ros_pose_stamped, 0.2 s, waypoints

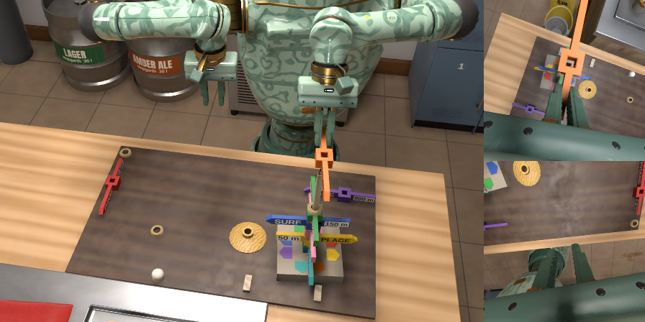R 335 -280 1083, -1 0 -100, -14 -99 0, 24. L 538 -71 1137, 40 -6 -91, -14 -99 1, 9. Base. Camera 1270 -294 1890, -67 6 -74, 9 100 -1
right_pose: {position: {x: 0.3348, y: -0.2803, z: 1.0828}, orientation: {x: -0.997, y: 0.071, z: 0.005, w: 0.001}}
right_gripper: {position: 0.0238}
left_pose: {position: {x: 0.5376, y: -0.0711, z: 1.1367}, orientation: {x: 0.975, y: -0.070, z: 0.208, w: 0.018}}
left_gripper: {position: 0.0088}
base: {forward: 0.0000, left: 0.0000, turn_left: 0.000}

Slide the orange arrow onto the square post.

right_pose: {position: {x: 0.3345, y: -0.2803, z: 1.0828}, orientation: {x: -0.997, y: 0.071, z: 0.005, w: 0.002}}
left_pose: {position: {x: 0.5396, y: -0.0711, z: 1.1285}, orientation: {x: 0.976, y: -0.065, z: 0.207, w: 0.017}}
left_gripper: {position: 0.0000}
base: {forward: -0.0001, left: 0.0000, turn_left: 0.000}
